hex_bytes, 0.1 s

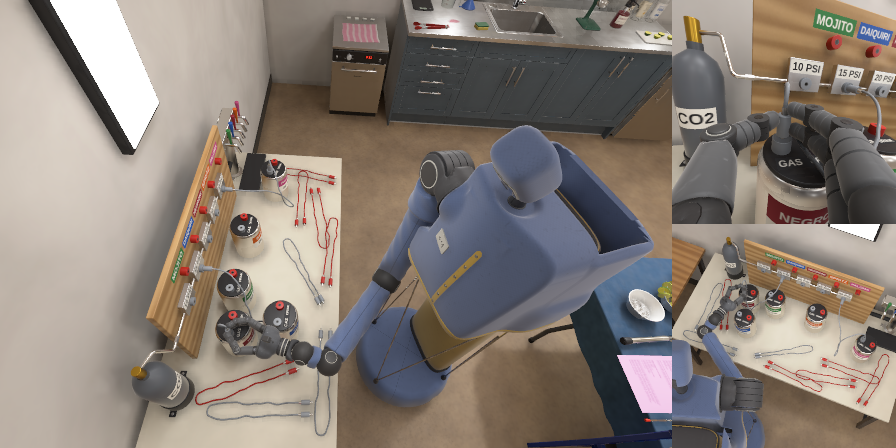R -295 1220 375, -96 -4 26, 26 -5 96, 9, tips 0 -17 176, 15 13 178, -15 17 178. Base. Camera 1460, 5 82 57, 100 -6 0

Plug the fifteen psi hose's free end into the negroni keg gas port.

7DF7F77FC7FB807806FFF800800800800800800800800800800800800
